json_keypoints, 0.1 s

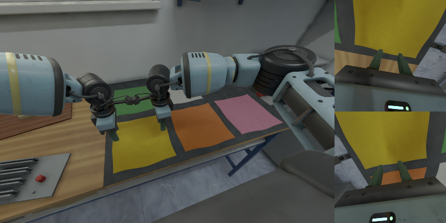R 507 -103 81, -1 0 -100, 100 -2 -1, 41. L 514 83 83, 0 1 -100, -100 2 0, 41. Base. Head -18 45. Camera 187 -25 483, 67 -22 -71, -31 -95 0
{"right": {"points": [507.6, -103.3, 201.3, 476.1, -102.8, 81.6, 537.2, -103.9, 81.1]}, "left": {"points": [514.4, 80.9, 202.6, 483.8, 83.1, 82.6, 545.0, 82.1, 82.6]}, "base": [0.0, 0.0, 0.000], "head": [-0.315, 0.788]}

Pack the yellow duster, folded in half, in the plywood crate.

{"right": {"points": [507.6, -103.3, 199.3, 476.1, -102.8, 79.6, 537.2, -103.8, 79.1]}, "left": {"points": [514.4, 80.8, 200.6, 483.8, 83.1, 80.6, 545.0, 82.0, 80.6]}, "base": [0.1, 0.1, 0.000]}
